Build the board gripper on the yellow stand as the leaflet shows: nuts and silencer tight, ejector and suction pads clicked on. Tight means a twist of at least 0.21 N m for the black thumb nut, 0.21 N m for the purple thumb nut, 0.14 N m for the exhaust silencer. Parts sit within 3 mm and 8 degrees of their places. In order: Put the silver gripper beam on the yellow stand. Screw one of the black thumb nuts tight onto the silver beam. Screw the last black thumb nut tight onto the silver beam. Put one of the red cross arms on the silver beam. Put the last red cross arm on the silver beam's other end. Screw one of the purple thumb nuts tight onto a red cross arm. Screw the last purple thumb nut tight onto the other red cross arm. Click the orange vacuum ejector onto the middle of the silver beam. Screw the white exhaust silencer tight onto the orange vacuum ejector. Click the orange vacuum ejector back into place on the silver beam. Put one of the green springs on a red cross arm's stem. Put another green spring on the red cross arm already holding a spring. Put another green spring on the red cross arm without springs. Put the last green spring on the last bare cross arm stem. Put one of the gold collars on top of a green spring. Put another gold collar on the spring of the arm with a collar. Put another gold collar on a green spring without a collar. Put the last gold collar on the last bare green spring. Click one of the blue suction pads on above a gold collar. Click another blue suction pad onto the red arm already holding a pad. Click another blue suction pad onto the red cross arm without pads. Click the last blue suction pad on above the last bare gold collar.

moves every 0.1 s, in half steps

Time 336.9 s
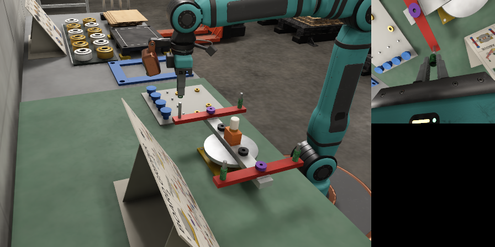C533 R501615468500600501512501401016

hold
hold
R502500500
hold
hold
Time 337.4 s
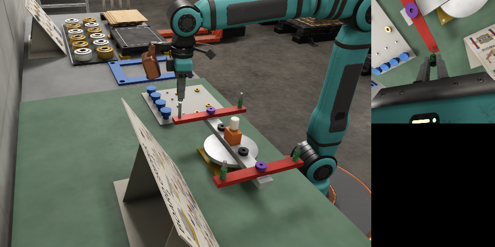C533 R501617467500600500512500401016

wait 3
R502498502
hold
hold
R502498500
hold
hold
R502506500
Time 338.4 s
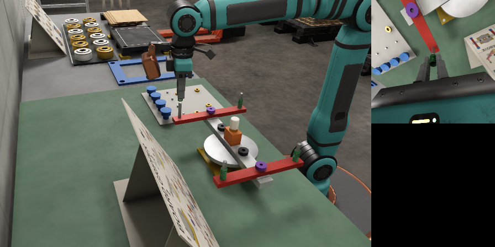C533 R501617467500600500512500401016

R502516500
R502530500
R502542500
R502558500
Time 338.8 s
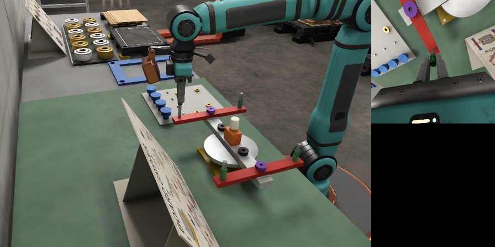C533 R501621467500600500512500401016

R504568500
R502562500
R504546500
R502526500
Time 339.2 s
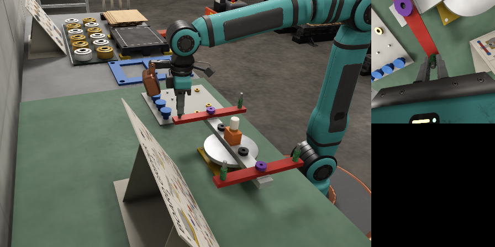C533 R501632467500600500512500401016

hold
hold
hold
hold
R502498498500500500513
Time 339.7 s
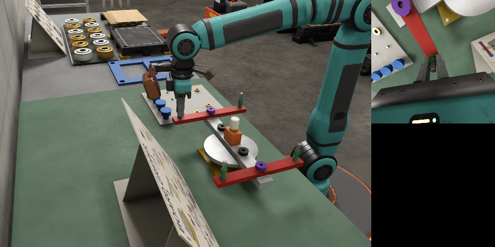C533 R501633467500600500512500401016

hold
hold
R502498500
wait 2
R502486500
